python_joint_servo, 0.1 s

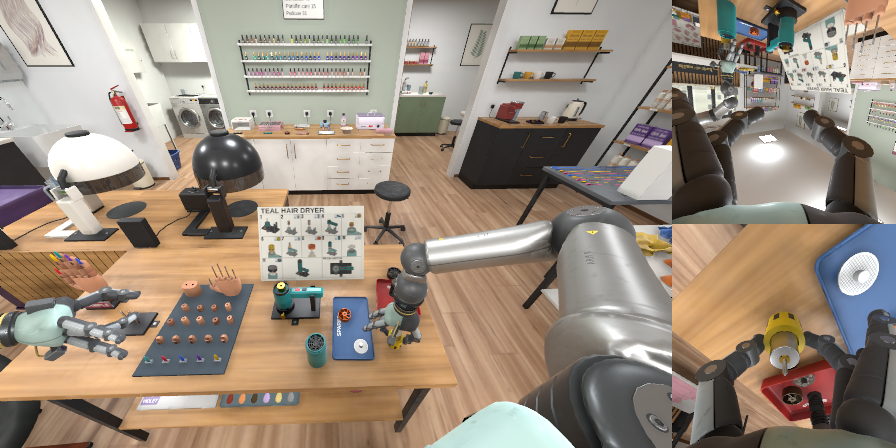R joints 91 67 -120 120 -64 -14 101, 378 -342 56, -1 -1 -100, 78 63 -1, 36, tips 0 -28 144, 23 91 138, 0 26 146, -23 91 138. L joints 81 70 -93 87 -30 55 -38, 584 265 294, 16 -93 -34, 98 17 0, 44, tips 0 31 145, 23 -101 131, 0 -30 147, -23 -101 131. Torso joints 773. Base. Head -24 36. Camera 135 -35 735, 74 -32 -59, -40 -92 0
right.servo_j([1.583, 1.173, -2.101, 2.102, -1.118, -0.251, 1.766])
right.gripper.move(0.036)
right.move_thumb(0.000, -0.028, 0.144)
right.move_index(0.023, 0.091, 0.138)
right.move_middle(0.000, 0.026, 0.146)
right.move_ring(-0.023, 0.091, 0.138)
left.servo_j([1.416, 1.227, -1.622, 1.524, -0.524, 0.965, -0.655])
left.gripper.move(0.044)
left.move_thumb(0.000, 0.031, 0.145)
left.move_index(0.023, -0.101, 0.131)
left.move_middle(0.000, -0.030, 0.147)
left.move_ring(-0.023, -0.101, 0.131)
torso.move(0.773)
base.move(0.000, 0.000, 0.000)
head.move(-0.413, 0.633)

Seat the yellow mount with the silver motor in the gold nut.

right.servo_j([1.632, 1.115, -2.049, 2.113, -1.199, -0.188, 1.851])
right.gripper.move(0.022)
right.move_thumb(0.000, 0.009, 0.126)
right.move_index(0.023, 0.084, 0.142)
right.move_middle(0.000, -0.026, 0.113)
right.move_ring(-0.023, 0.086, 0.142)
left.servo_j([1.416, 1.225, -1.623, 1.520, -0.524, 0.966, -0.656])
left.move_index(0.023, -0.103, 0.128)
left.move_ring(-0.023, -0.103, 0.129)
head.move(-0.410, 0.633)
